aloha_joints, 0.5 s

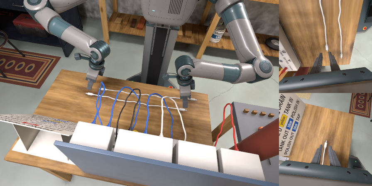R joints 75 52 -97 122 -115 97 -21, 491 -339 97, 2 -33 -94, -100 -6 0, 26. L joints 60 31 -78 118 -120 113 -6, 493 181 86, 3 29 -96, -100 -5 -5, 26. Torso joints 738. Base. Camera 1005 -24 800, -59 -5 -80, -17 98 6
[1.045, 0.550, -1.369, 2.052, -2.090, 1.976, -0.112, 0.20, 1.313, 0.905, -1.690, 2.123, -2.009, 1.696, -0.373, 0.21, 0.738, 0.000, 0.000, 0.000]

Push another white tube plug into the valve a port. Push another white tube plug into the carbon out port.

[1.092, 0.519, -1.502, 1.993, -2.061, 1.932, -0.113, 0.20, 1.257, 0.910, -1.716, 2.062, -2.057, 1.651, -0.357, 0.21, 0.739, 0.000, 0.000, 0.000]
